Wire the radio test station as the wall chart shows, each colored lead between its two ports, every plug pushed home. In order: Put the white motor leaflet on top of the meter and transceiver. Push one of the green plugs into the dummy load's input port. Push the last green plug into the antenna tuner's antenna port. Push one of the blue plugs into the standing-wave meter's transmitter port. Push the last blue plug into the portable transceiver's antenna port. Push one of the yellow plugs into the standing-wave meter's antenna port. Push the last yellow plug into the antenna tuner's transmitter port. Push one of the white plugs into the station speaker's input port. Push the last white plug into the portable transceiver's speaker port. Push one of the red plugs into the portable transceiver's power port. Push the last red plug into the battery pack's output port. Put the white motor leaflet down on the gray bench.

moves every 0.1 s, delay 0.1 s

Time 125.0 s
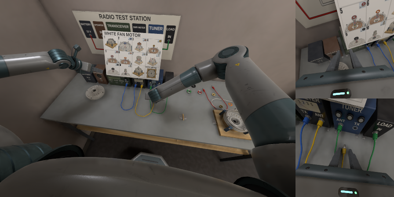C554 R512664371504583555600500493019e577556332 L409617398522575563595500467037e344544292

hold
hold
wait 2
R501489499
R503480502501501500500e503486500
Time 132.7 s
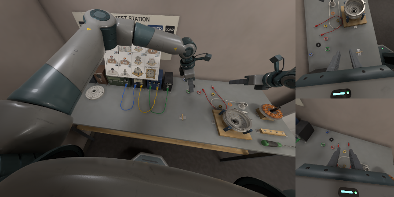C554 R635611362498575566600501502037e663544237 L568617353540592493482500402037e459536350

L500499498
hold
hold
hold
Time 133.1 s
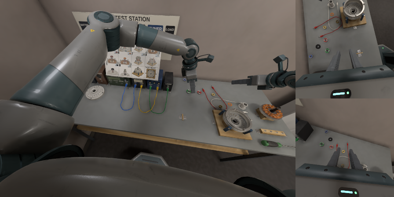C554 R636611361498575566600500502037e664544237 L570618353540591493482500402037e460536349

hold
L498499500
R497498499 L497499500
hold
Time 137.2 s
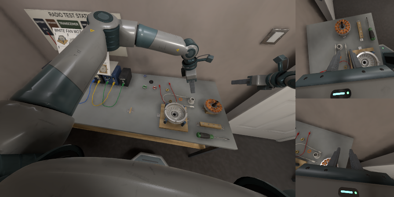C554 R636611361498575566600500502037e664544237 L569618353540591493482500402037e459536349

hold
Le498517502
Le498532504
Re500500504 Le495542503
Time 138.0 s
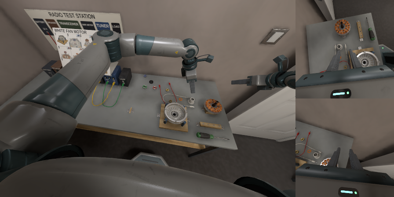C554 R636611361498575566600501502037e663545237 L569618353540591493482500402037e457553351

hold
hold
hold
hold
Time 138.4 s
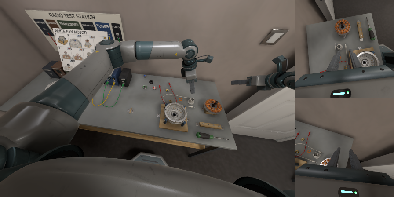C554 R636612361498575566600500502037e663545237 L569619353540591493482500402037e457558350

L500508499
L501519498
L503535497
L504547496500501500500
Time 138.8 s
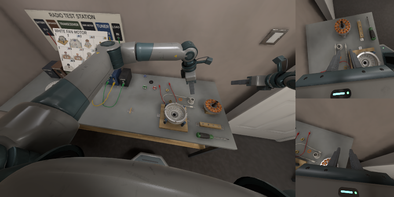C554 R636612361498575566600501502037e663545237 L570623353540591493482500402037e458561350

L505556496
L505558496
L504553496
L503543496500501499500
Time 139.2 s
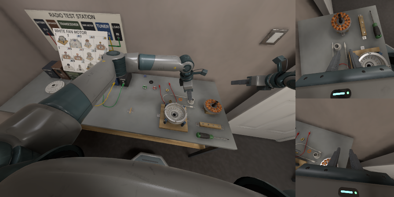C554 R636612361498575566600501502037e663545237 L571640352540592492481500402037e460571348

L501528497
hold
hold
hold
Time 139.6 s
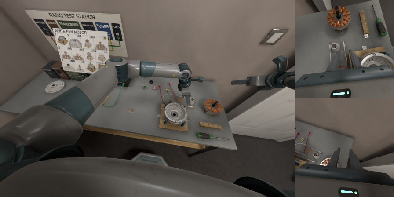C554 R636612361498575566600501502037e663545237 L572648351540591492480500402037e461576347

hold
hold
L511501497500500500488
L522504495
L529510493
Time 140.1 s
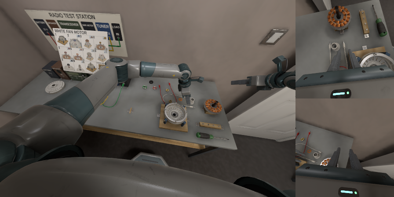C554 R636611361498575566600500502037e664545237 L573648351540591492480500402025e463576346

L528516493
L519522495
L510524497
L503526498
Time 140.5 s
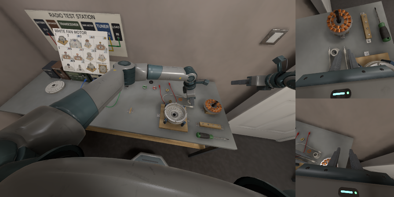C554 R636612361498575566600501502037e663545237 L581653349540591492480500402025e471580343

L499526499
L499526499
L499524499
L500517499
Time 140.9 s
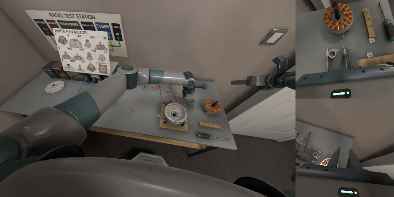C554 R636612361498575566600500502037e663545237 L582662349540591492480500402025e472585341

L499509499
hold
L498501499
hold
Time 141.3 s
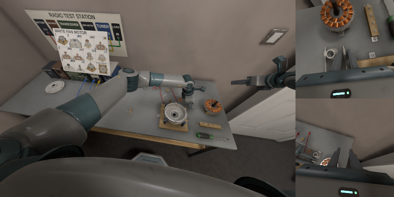C554 R636612361498575566600501502037e663545237 L582665349540591492480500402025e472586340

hold
L499499499500500500475
hold
hold
hold
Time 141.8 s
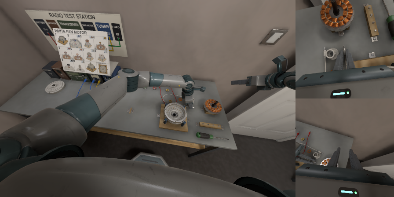C554 R636612361498575566600501502037e663545237 L582665349540591492480500402011e472586340

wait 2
L497488501
L494474502
L488457505
L483446508500499500500
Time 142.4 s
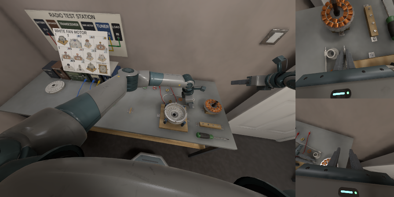C554 R636612361498575566600501502037e663545237 L581661350540591492480500402011e470583342

L476439514500497498500
L470437519499495497500
L464437524499493496500
L461437527499492496500
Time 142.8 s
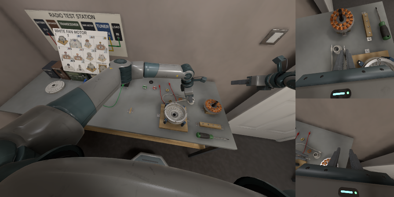C554 R636612361498575566600501502037e663545237 L574644354542590494484501401011e460573348

L458438530499491496500
L458439532500490496500
L457441535500489496500
L457442537500488497500
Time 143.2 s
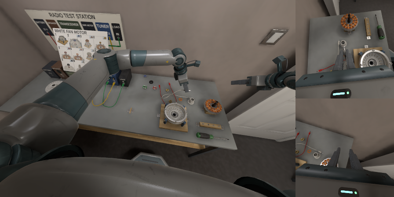C554 R636612361498575566600501502037e664545237 L562625364546589497494501400011e445564351

L457445541500486498500
L458447544500485498500
L458449544500483499500
L459449544500483499500
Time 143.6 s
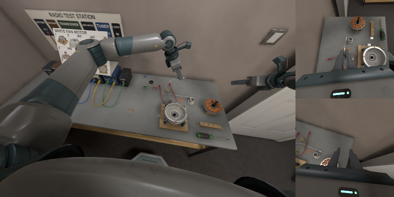C554 R636612361498575566600501502037e664545237 L550609377549587504508500400011e433555352

L460449540500483500500
L461449536500483500500
L463450531501483500500
L464450527501483500500
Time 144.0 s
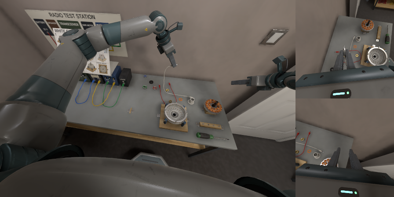C554 R636612361498575566600501502037e664545236 L538593389547587513526500403011e426546351

L466450522501483500500
L467450519500484500500
L468450517500484500500
L471451516500485500500e491468493
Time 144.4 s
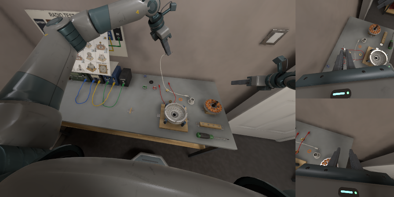C554 R636612361498575566600501502037e664545236 L528578397544587521543500410011e420537350

L488453511501486498500
L509456505503488496500
L536465497504491494500
L555473490505495493500
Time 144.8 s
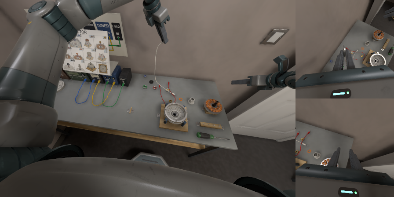C554 R636611361498575566600501502037e664545236 L525563400543586529555500417011e422527348

L565477486506498493500
L566476485506499492500
L563472485506500492500
L558468486505500492500
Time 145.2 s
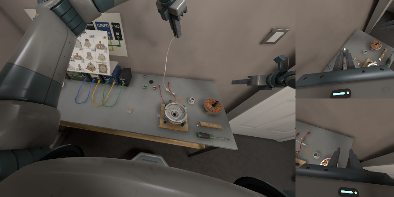C554 R636611361498575566600501502037e664545236 L544556397548581535558501419011e435524349

L553466487505500493500
L546466488504500494500
L531466489503497496500
L514464491502493497500
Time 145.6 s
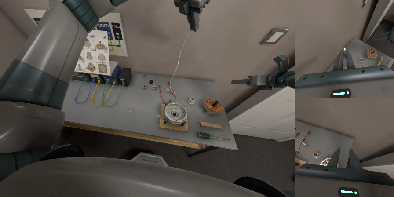C554 R636611361498575566600501502037e664545236 L561546393553576538558500419011e446519347

L499459491502488498500
L490455490501484499500
L487451488501481500500
L486451488500480500500
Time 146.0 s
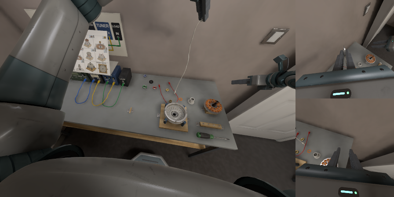C554 R636611361498575566600500502037e664545236 L562534391549574546568500426011e449509344

L485455487500479500500
L484461487500479500500
L483471486501479500500
L482480486501479500500
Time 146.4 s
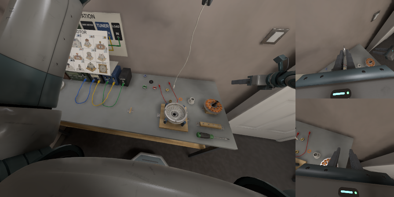C554 R636611361498575566600501502037e663545237 L558521387538574555582500443011e452498338

L481489485501479500500
L482494484500479500500
L482497483500479500500
L482498483500479500500
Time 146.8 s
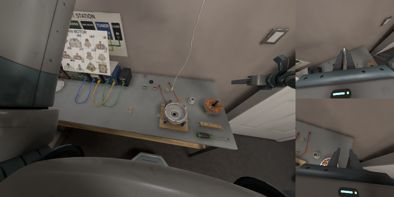C554 R636611361498575566600501502037e664545237 L553518383525574563593500462011e455492334

L483499484500482500500
L486498487500485500500
L490499491
hold
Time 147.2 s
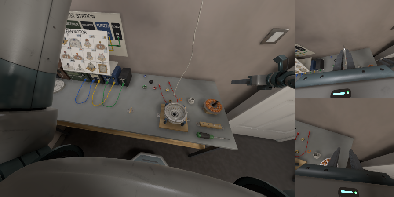C554 R636611361498575566600501502037e663545237 L548518379513574566598500480011e457489331

L497499497500498500500
hold
hold
hold
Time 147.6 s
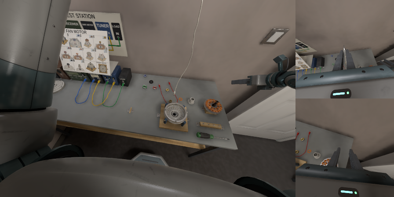C554 R636611361498575566600501502037e663545237 L548518378511574567599501483011e457489331

hold
hold
hold
hold
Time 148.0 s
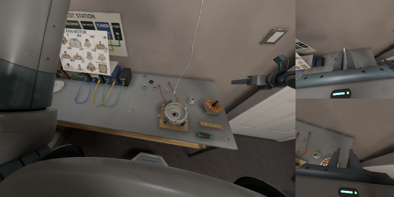C554 R636611361498575566600501502037e663545237 L548518378511574567599501483011e457489331

hold
B500501500
B500506500
B500516500
B500527499
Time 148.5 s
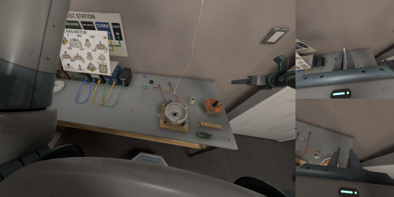C554 R635611361498575566600501502037e662545237 L547518378511574567599501483011e456489331

B501537499
B501546500
B500553500
B500559499
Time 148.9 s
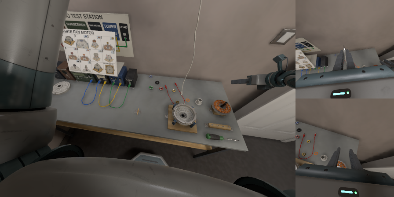C554 R635611362498575566600500503037e663544237 L547518378511574567599500483011e456489331

B501564499
B501568499
B500570499
B500571499
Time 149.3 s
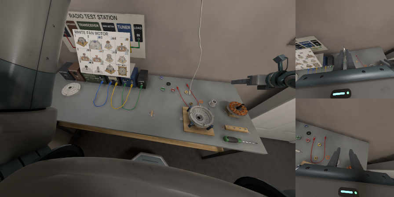C554 R636611361498575566600501502037e663544237 L547518378511574567599501483011e457489331

B501569499
L499499498 B501566499
B501562499
B500557499
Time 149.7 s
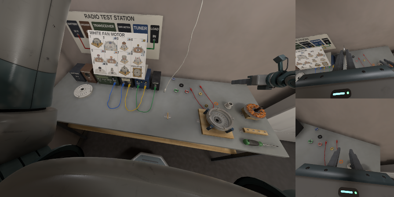C554 R636611361498575566600500502037e664545237 L548518378511574566599500483011e458489331

B500550499
B500541500
B501532500
B501522500
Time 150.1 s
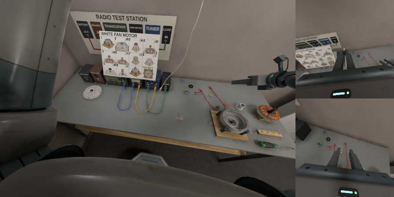C554 R637610361498575566600500502037e665545237 L548517378511574567599500483011e459489331

B500512499
hold
hold
hold
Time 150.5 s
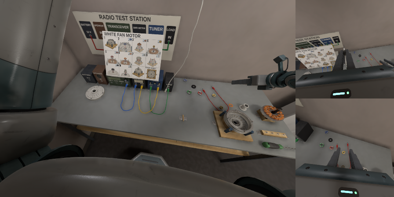C554 R636611361498575566600501502037e664545237 L548518378511574567599501483011e458489331

hold
hold
hold
hold
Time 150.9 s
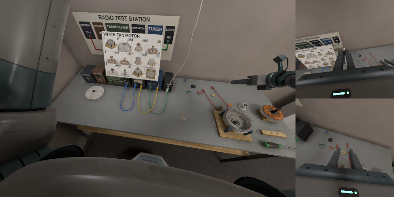C554 R636611361498575566600500502037e664544237 L547518378511574567599500483011e457489331

hold
hold
hold
hold
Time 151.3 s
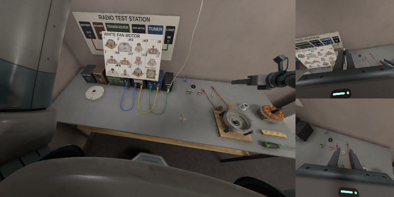C554 R636611361498575566600501502037e663545237 L548518378511574567599501483011e457489331

hold
hold
hold
hold
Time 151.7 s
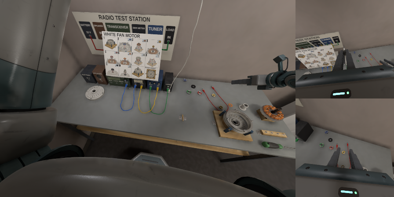C554 R636611361498575566600501502037e664545237 L548518378511574567599501483011e457489331

hold
hold
hold
hold
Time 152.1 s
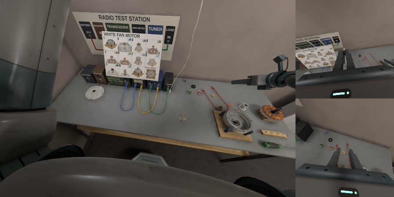C554 R636611361498575566600501502037e663545237 L548518378511574567599501483011e457489331

hold
hold
hold
hold
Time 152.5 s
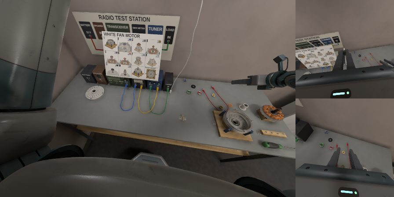C554 R636611361498575566600501502037e663545237 L548518378511574567599501483011e457489331

hold
hold
hold
hold
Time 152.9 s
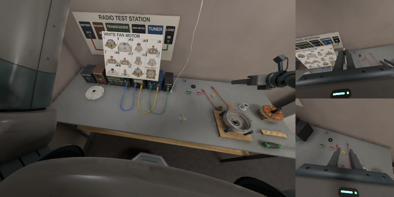C554 R636611361498575566600501502037e663545237 L548518378511574567599501483011e457489331

hold
hold
hold
hold
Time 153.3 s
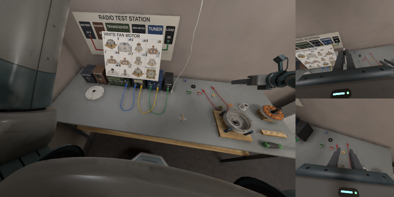C554 R636611361498575566600501502037e663545237 L548518378511574567599501483011e457489331

hold
hold
hold
hold
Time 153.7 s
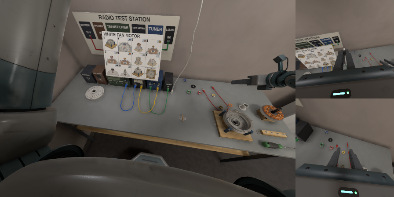C554 R636611361498575566600501502037e663545237 L548518378511574567599501483011e457489331

hold
hold
L495491499
L492484500
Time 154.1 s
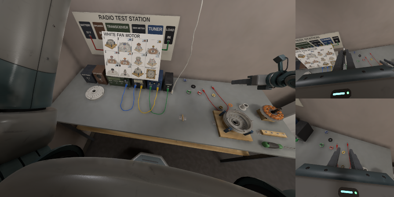C554 R636611361498575566600501502037e663545237 L548517378511574567599501483011e457488331

L486480500
L482482501
L476487502
L472492503
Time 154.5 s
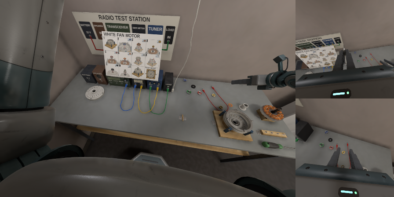C554 R636611361498575566600501502037e663545237 L543512379511574567599501483011e454486330

L466495504
L462498504
L457498505
L452499505500499500500
